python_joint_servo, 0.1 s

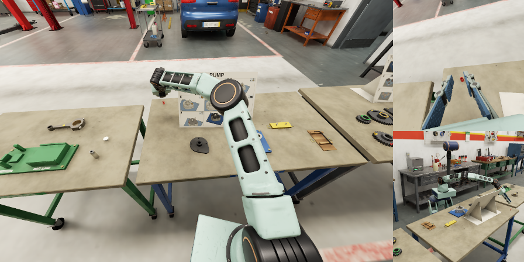R joints -17 68 57 57 91 -43 55, 698 523 103, 62 35 -71, 47 -88 -2, 32. Torso joints 317. Base. Head 12 48. Camera -2 151 601, 65 14 -74, 21 -98 0
arm.servo_j([-0.297, 1.188, 1.001, 1.001, 1.595, -0.758, 0.953])
arm.gripper.move(0.032)
torso.move(0.317)
base.move(0.000, 0.000, 0.000)
head.move(0.208, 0.837)

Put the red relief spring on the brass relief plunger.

arm.servo_j([-0.316, 1.247, 0.974, 0.954, 1.559, -0.704, 0.957])
head.move(0.206, 0.836)
